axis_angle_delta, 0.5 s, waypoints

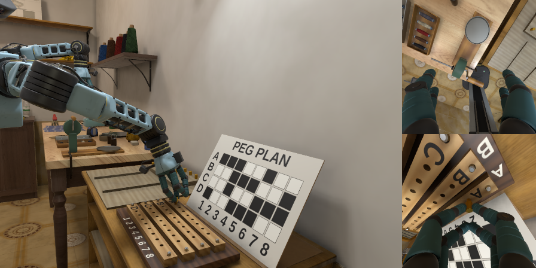R 315 -620 71, 15 -41 -90, 94 35 0, 7, tips 19 -11 130, 19 12 131, -19 6 128, -19 -5 128. L 479 111 340, 0 0 -100, 0 -100 0, 112, tips 19 66 131, 19 -66 131, -19 -66 131, -19 66 131. Base. Camera -326 -1101 383, 83 54 -15, 55 -84 4

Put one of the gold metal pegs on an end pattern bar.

right position: 0.0 0.0 -0.8; rotation: 0.23 -0.88 0.41 0.1; gripper: 0.9; thumb: 0.0 -0.2 0.0; index: 0.0 0.2 0.0; middle: 0.0 0.2 0.0; ring: 0.0 -0.2 0.0
left position: 0.0 0.0 0.0
base: 0.0 0.0 0.0
